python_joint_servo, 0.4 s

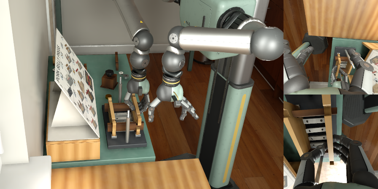R joints 101 -4 -113 98 -67 9 26, 419 71 111, -2 -3 -100, -97 25 1, 9, tips 0 -14 145, 23 13 146, 0 12 146, -23 12 147. L joints 131 60 -129 129 -76 13 -42, 413 310 223, 0 0 -100, 96 -27 0, 96, tips 0 58 145, 23 -102 129, 0 -56 147, -23 -102 129. Torso joints 764. Base. Camera 1033 1304 1078, -38 -74 -55, -91 42 6
right.servo_j([1.768, -0.071, -1.971, 1.703, -1.163, 0.164, 0.448])
right.gripper.move(0.009)
right.move_thumb(0.000, -0.014, 0.145)
right.move_index(0.023, 0.013, 0.146)
right.move_middle(0.000, 0.012, 0.146)
right.move_ring(-0.023, 0.012, 0.147)
left.servo_j([2.280, 1.039, -2.249, 2.245, -1.328, 0.235, -0.724])
left.gripper.move(0.096)
left.move_thumb(0.000, 0.058, 0.145)
left.move_index(0.023, -0.102, 0.129)
left.move_middle(0.000, -0.056, 0.147)
left.move_ring(-0.023, -0.102, 0.129)
torso.move(0.764)
base.move(0.000, 0.000, 0.000)

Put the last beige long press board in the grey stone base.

right.servo_j([1.774, -0.074, -1.975, 1.725, -1.169, 0.136, 0.465])
right.gripper.move(0.000)
right.move_thumb(0.000, 0.000, 0.139)
right.move_index(0.023, 0.006, 0.143)
right.move_middle(0.000, 0.003, 0.143)
right.move_ring(-0.023, 0.003, 0.144)
left.gripper.move(0.097)
left.move_thumb(0.000, 0.059, 0.146)
left.move_index(0.023, -0.103, 0.129)
left.move_ring(-0.023, -0.103, 0.129)
